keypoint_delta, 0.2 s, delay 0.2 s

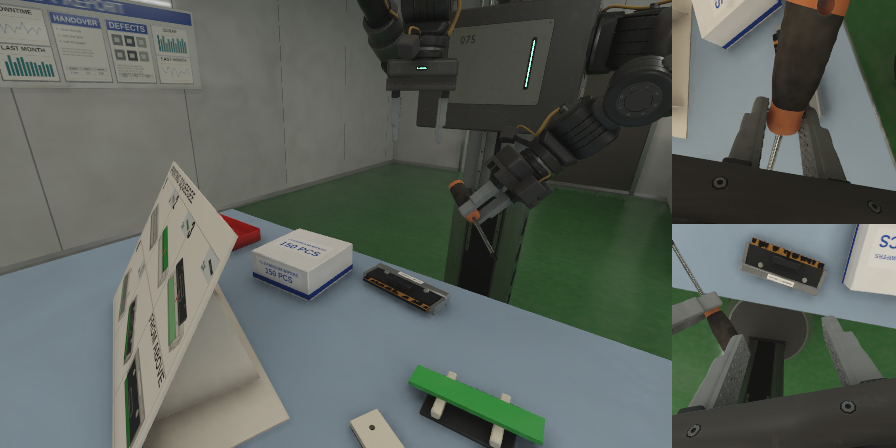R 143 72 621, 0 100 0, -97 0 26, 62. L 249 207 586, -64 75 19, 76 58 27, 26. Base. Camera 392, 0 36 93, 100 0 0

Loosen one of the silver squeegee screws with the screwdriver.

R500500500 L494525509428424513479457511 B500500500
